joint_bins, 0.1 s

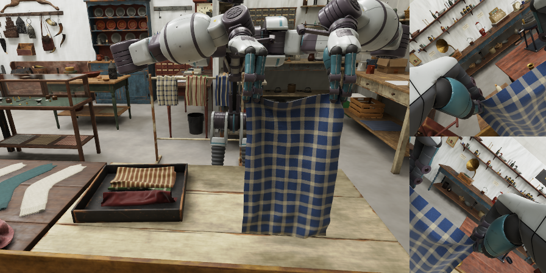R joints 100 26 -75 101 34 -79 63, 817 49 1251, 37 0 -93, 92 14 37, 0, tips 17 51 153, 31 62 155, 6 65 155. L joints 105 55 -78 103 55 -64 47, 820 250 1255, 26 0 -97, -96 10 -26, 0, tips 22 -53 154, 31 -67 156, 7 -59 154. Torso joints 533. Base. Camera 1499 11 1402, -93 -11 -36, -11 99 -2

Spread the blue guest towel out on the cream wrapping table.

127 129 128 129 127 128 128 1 128 128 128 128 128 128 128 128 128 127 128 128 128 127 129 129 0 128 128 128 128 128 128 128 128 128 128 128 128 128
